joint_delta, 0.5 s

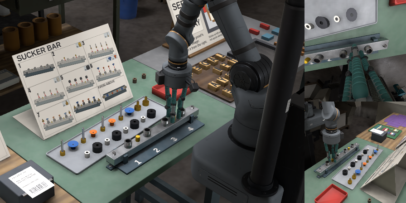R joints 48 -49 30 133 -6 20 -37, 440 -114 62, 0 0 -100, 55 -84 0, 26. Torso joints 822. Camera -469 1064 1046, 55 -64 -53, -74 -67 5

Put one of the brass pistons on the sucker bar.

R468512453468477594495500
